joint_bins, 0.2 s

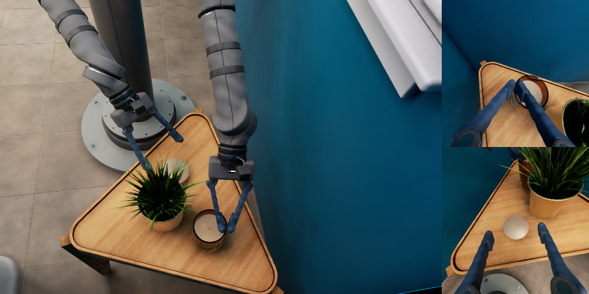R joints -6 -9 -15 77 17 -37 165, 477 8 552, 60 35 -72, 51 -86 0, 104. L joints 40 -8 11 19 35 -19 129, 733 92 588, 69 -27 -67, -37 -93 0, 2. Camera 906 -58 1317, -44 25 -86, 35 93 9

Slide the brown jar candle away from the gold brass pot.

128 128 128 128 128 128 128 214 108 128 130 168 124 101 141 0
